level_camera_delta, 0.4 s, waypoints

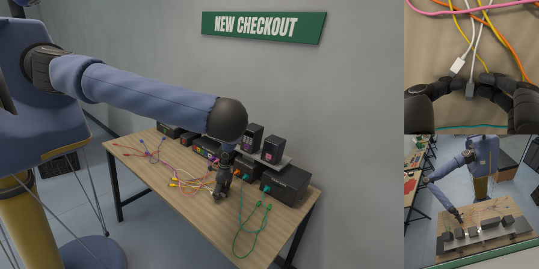R 148 784 871, 0 100 0, 50 0 87, 23, tips 0 -23 159, 15 22 160, -15 21 160. Base. Camera 787, 3 45 89, 100 -6 0

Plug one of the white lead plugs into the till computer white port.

R495502504500502500501t500500501i500500501m500500500 B500500500
